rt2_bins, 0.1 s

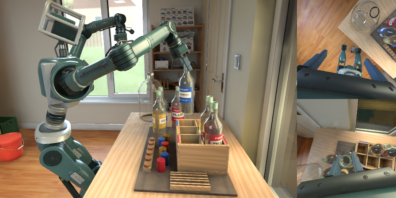R 579 -336 392, 50 -6 -87, -11 -99 0, 28. L 389 151 460, 0 0 -100, 0 -100 0, 110. Base. Camera 30 -1167 509, 36 89 -26, 92 -38 -3

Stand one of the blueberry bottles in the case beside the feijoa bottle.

0 133 112 128 129 128 125 255 128 128 128 128 128 128 0 128 128 128
